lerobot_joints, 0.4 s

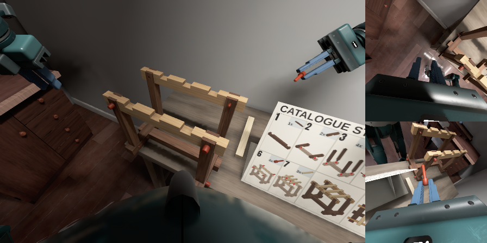R joints 84 54 -67 52 -47 111 -135, 500 -349 1129, -18 80 -58, 61 55 57, 13. L joints 101 72 -79 110 91 -97 38, 445 349 1127, 26 0 -97, 0 -100 0, 26. Torso joints 427. Base. Head 0 48. Camera 108 0 1354, 67 0 -74, 0 -100 0
{"right_j1.pos": 84.4, "right_j2.pos": 54.5, "right_j3.pos": -67.4, "right_j4.pos": 51.8, "right_j5.pos": -47.4, "right_j6.pos": 111.2, "right_j7.pos": -134.5, "right_grip.pos": 12, "left_j1.pos": 101.1, "left_j2.pos": 72.1, "left_j3.pos": -79.2, "left_j4.pos": 110.0, "left_j5.pos": 91.4, "left_j6.pos": -96.7, "left_j7.pos": 37.9, "left_grip.pos": 24, "t1.pos": 427.4, "forward.pos": 0.0, "left.pos": 0.0, "turn_left.pos": 0.0, "pan.pos": -0.1, "tilt.pos": 47.9}

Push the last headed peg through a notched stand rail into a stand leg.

{"right_j1.pos": 84.4, "right_j2.pos": 54.6, "right_j3.pos": -67.3, "right_j4.pos": 52.1, "right_j5.pos": -47.4, "right_j6.pos": 111.1, "right_j7.pos": -134.4, "right_grip.pos": 0, "left_j1.pos": 101.1, "left_j2.pos": 72.1, "left_j3.pos": -79.2, "left_j4.pos": 110.1, "left_j5.pos": 91.4, "left_j6.pos": -96.8, "left_j7.pos": 37.9, "left_grip.pos": 24, "t1.pos": 427.4, "forward.pos": 38.8, "left.pos": 69.8, "turn_left.pos": 5.0, "pan.pos": -0.2, "tilt.pos": 47.8}
